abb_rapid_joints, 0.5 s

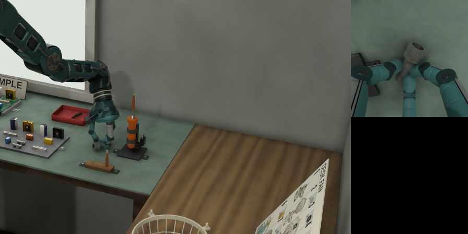R joints 2 36 36 -36 -92 -60, 518 -83 18, 0 0 -100, 46 89 0, 9, tips 0 -20 153, 7 4 151, -9 5 148. Torso joints 729. Camera -892 -1161 976, 78 45 -43, 53 -85 8
MoveAbsJ [2.4,36.5,36.1,-35.8,-91.5,-60.0], vmax, fine, tool0;
g_MoveTo 8.6;
Set_thumb [0.0,-20.3,152.9];
Set_index [6.5,3.8,151.1];
Set_middle [-8.6,5.0,148.1];
Set_torso [729.3];

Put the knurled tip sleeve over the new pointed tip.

MoveAbsJ [2.4,33.5,47.1,-36.2,-98.1,-64.7], vmax, fine, tool0;
g_MoveTo 0.0;
Set_thumb [0.0,-1.2,143.6];
Set_index [-5.5,-8.2,141.1];
Set_middle [-5.7,-1.0,145.4];
